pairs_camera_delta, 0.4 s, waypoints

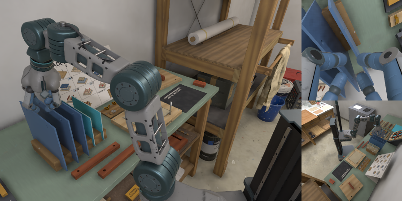R -367 12 702, -33 71 62, -88 -47 7, 30, tips 0 -24 157, 24 0 157, 0 25 158, -24 0 158. Base. Camera 666, 2 -84 -54

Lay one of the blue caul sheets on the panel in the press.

position x=+37 y=-41 z=+81 rotation rx=+8.5 ry=-14.2 rz=-20.0 thumb thumb_x=+0 thumb_y=+0 thumb_z=+0 index index_x=+0 index_y=+0 index_z=+0 middle middle_x=+0 middle_y=+0 middle_z=+0 ring ring_x=-1 ring_y=+0 ring_z=+0 | base forward=+0 left=+0 turn_left=+0.0
